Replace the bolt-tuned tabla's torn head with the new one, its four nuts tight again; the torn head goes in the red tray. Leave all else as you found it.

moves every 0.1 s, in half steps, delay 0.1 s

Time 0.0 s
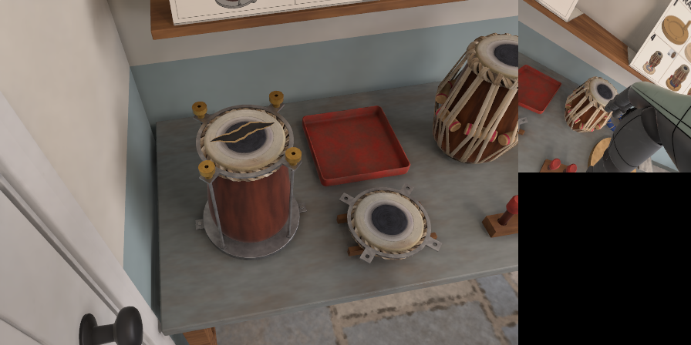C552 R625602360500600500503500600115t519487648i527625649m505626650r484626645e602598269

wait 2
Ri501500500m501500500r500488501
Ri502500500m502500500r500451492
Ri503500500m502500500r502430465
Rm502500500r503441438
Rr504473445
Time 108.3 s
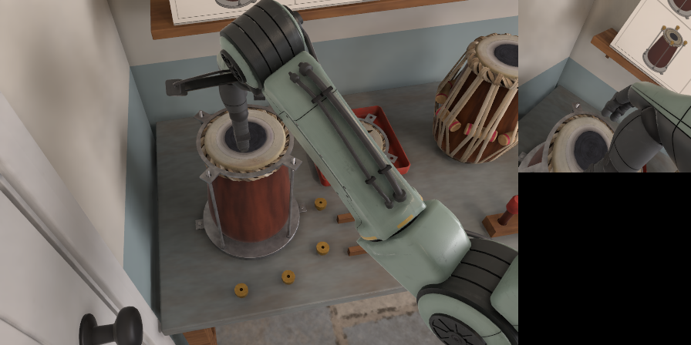C552 R491618372497600504486496599091t520500649i530608650m508611650r486549580e553603287

R616508510499492498500t500511500i500489500m500489500
R611518510499492498500t500511500i500489500m500489500
R601540508499492498500t500510500i500489500m500489500
R590564507498492496500t500510500i500489500m500489500
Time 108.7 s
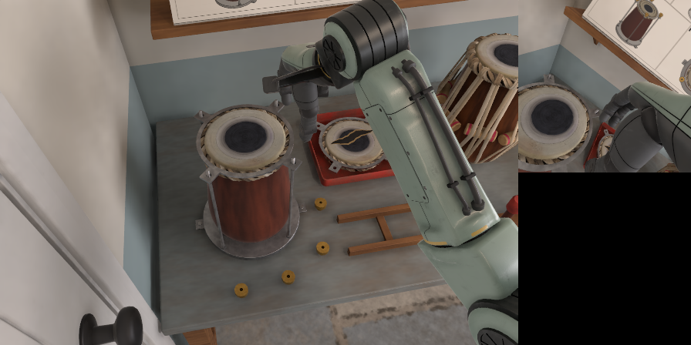C552 R516621374497600503480497598063t520514649i530594650m508597650r486549580e567608282

R565586504498492496500t500509500i500489500m500489500
R540602504499492498500t500509500i500495500m500489500
R521612501499492498500t500510500i500495500m500495500
R506616499499492498500t500503500m500496500
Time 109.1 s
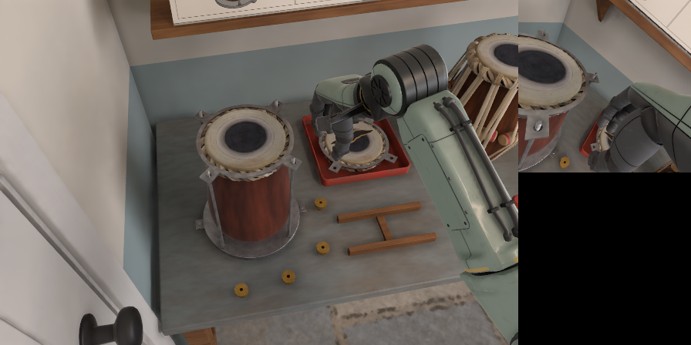C552 R529638375498600501474499596042t520524649i530583650m508585650r486549580e576611273

R500616500501494497500t500504500
R499616498502494499500t500503499i500498499
R497612499500494500500t501514497i500494498m500494498r500500497
R498604501500494500500t500501500i501500500m501500500r500499500
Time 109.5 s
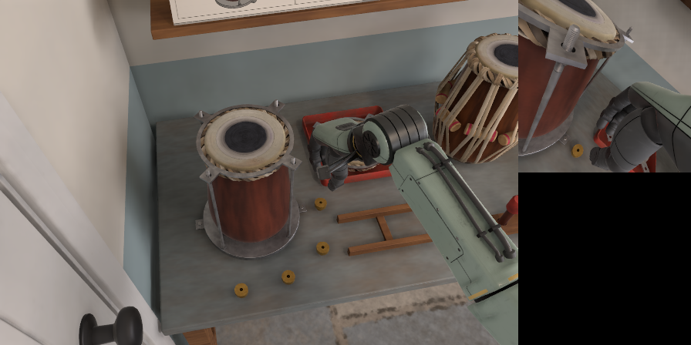C552 R530667375500600500468500595030t520531648i530580649m508581650r486549580e578611269

R498584501502494499500t500507499i500498500m500497499r500500499
R497562499t499494501i500504501m500503501r500500502
R497532499
Rr500500501
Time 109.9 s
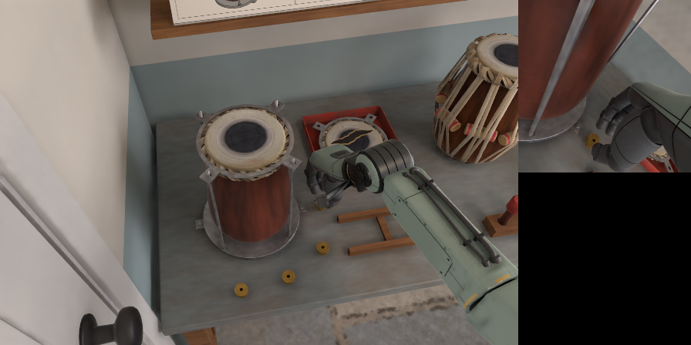C552 R530683375501600500465501594023t520536648i530578649m508579649r486548579e577611270

hold
R500500500
R498502501
R497510504
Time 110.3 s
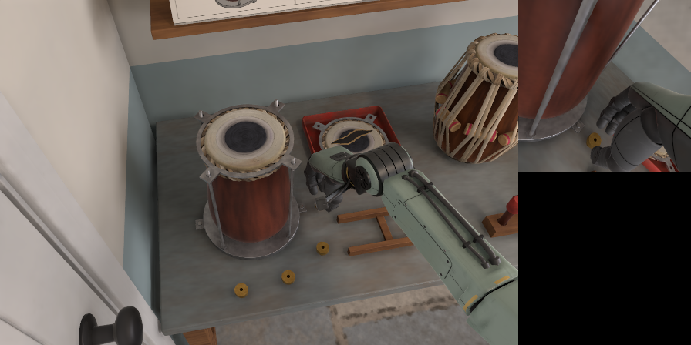C552 R530684375500600500465500594031t519531648i530581650m508581650r486548580e577611270

R496518509
R497522506
R499524503
R500522500
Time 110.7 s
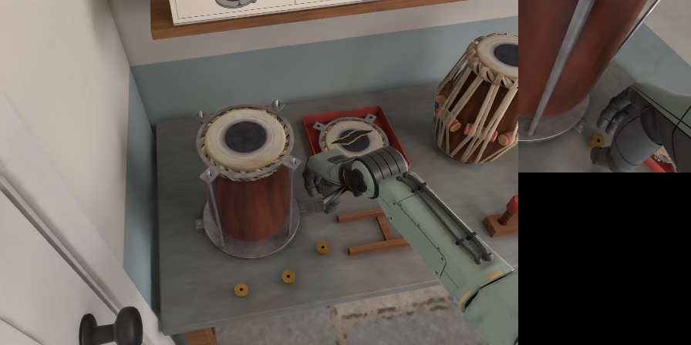C552 R529688376500600500465500594031t519531648i530581650m508581650r486548580e576611272

R500518500
R500510500
R500504500
hold
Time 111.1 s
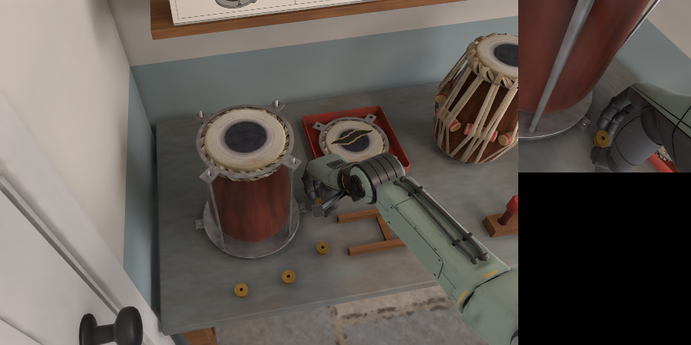C552 R529692376500600500465500594031t519531648i530581650m508581650r486548580e576611273

hold
Rt500501500i500499500m500499500
Rt500504500i500496500m500496500
hold
Rt500504500i500496500m500496500
Rt500503500i500496500m500496500
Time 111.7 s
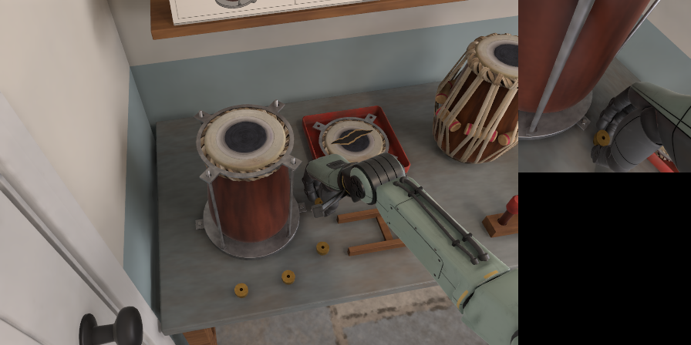C552 R529692376500600500465500594025t519534648i530578650m508578650r486548580e576611273

Rt500503500i500496500m500496500
Rt500498500i500496500m500501500
Rt501506499i500498499m500498499r500500499
Rt501513496i499496498m500495497r500500496
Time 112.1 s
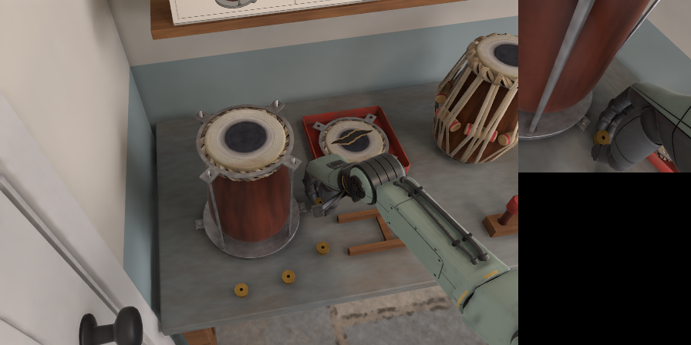C552 R529692376500600500465500594022t519534649i531574650m508575650r486548580e576611273

Rt501514496
R500498500t501510498r500500496
R500490500t500510497i499494498m500494498r500500497
R500482500r500500497
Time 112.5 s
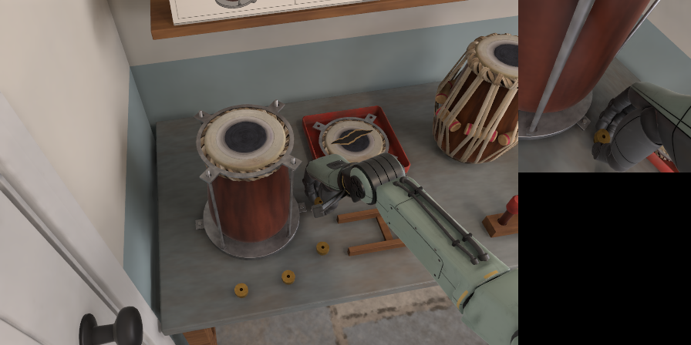C552 R529692376500600500465500594019t520537648i530575649m508575649r486548576e576611273

R500472500t500511497r500501497
R500462500500498500500t500512497r500501497
R498448505500492500500i499494499r500501497
R497436511498486501500t501513497m499494498r500501497
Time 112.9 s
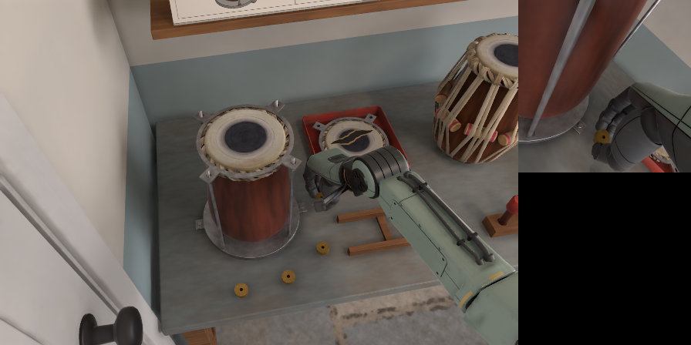C552 R529686376500600500464500593019t520537648i530575649m508575649r486549572e577611271

R496428518498472501500t501514496i499493498m499493497r500501497
R495422521500458500500t501516495i499491497m500491497r500501498
R493414526500450500500r500502498
R491402530497444499500t501517495m500491497r500501499
